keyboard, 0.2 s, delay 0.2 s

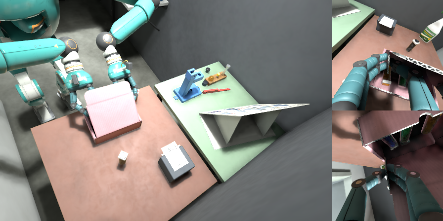R -140 620 357, 41 54 -74, 91 -24 33, 0, tips 0 -9 145, 12 4 146, -12 7 147. L -3 620 435, 49 53 -69, -70 -24 -67, 0, tips 0 8 145, 12 -6 145, -12 -6 146. Base. Camera 727, 19 82 54, 97 -23 0

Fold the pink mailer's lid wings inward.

R> a5 r2 w2 z7 thumb 0 -3 -1 index 0 4 0 middle 0 4 -1
